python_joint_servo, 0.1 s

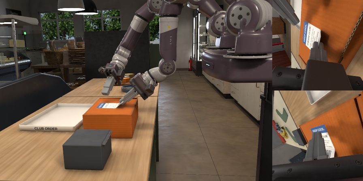R joints 2 40 45 64 -103 -47 -48, 548 -51 135, 24 70 -67, -21 -63 -74, 0. L joints -41 35 48 94 43 -50 -92, 468 -5 108, 79 1 -61, -61 -2 -79, 0. Torso joints 776. Base. Camera 299 949 351, 12 -97 -21, -99 -11 -3
right.servo_j([0.042, 0.701, 0.788, 1.110, -1.800, -0.822, -0.832])
right.gripper.move(0.000)
left.servo_j([-0.707, 0.610, 0.845, 1.635, 0.750, -0.879, -1.605])
left.gripper.move(0.000)
torso.move(0.776)
base.move(0.000, 0.000, 0.000)

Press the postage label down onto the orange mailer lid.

right.servo_j([0.041, 0.699, 0.790, 1.111, -1.796, -0.821, -0.835])
left.servo_j([-0.709, 0.610, 0.847, 1.636, 0.749, -0.879, -1.602])
